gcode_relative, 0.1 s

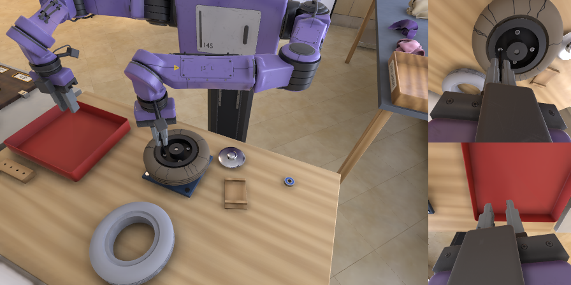R 431 -420 171, 0 0 -100, 0 -100 0, 25. L 481 -109 154, 0 0 -100, -37 93 0, 8. Base. Camera 898 123 637, -67 -13 -73, -22 98 2

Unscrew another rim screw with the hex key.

T2 G91 G1 X-1.0 Y-1.1 Z1.0 A-0.1 B0.0 C-12.8 S0.0
